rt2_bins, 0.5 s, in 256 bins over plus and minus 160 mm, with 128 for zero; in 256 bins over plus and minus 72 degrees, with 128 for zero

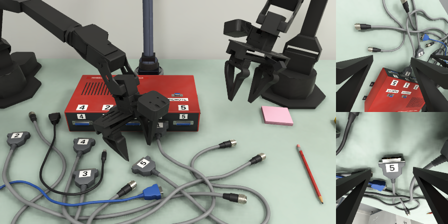R 389 -7 55, 19 21 -96, -75 66 0, 66. L 346 215 168, 20 -30 -93, 42 -83 36, 59. Camera 833 50 480, -81 2 -59, 1 100 1

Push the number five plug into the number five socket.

0 131 133 100 128 128 129 0 128 128 128 128 128 128 26
